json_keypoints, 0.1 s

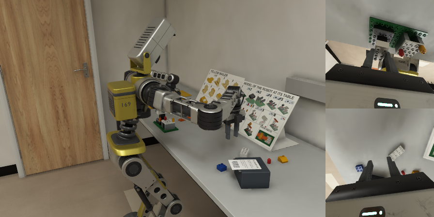R 370 -330 112, 0 0 -100, 99 15 0, 40. L 234 224 96, -40 -1 -92, 1 -100 0, 30. Base. Camera -345 -1291 644, 34 89 -32, 93 -37 -4
{"right": {"points": [369.9, -330.6, 232.1, 340.3, -335.1, 112.1, 399.9, -325.9, 112.2]}, "left": {"points": [282.9, 224.8, 205.6, 234.9, 198.8, 95.8, 234.1, 249.2, 95.7]}, "base": [0.0, 0.0, 0.000]}

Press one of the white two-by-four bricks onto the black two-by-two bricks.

{"right": {"points": [370.0, -330.4, 232.0, 340.4, -335.0, 111.9, 400.0, -325.8, 112.0]}, "left": {"points": [282.6, 225.8, 197.6, 234.6, 204.8, 87.8, 234.0, 245.1, 87.7]}, "base": [-0.2, 0.0, 0.000]}
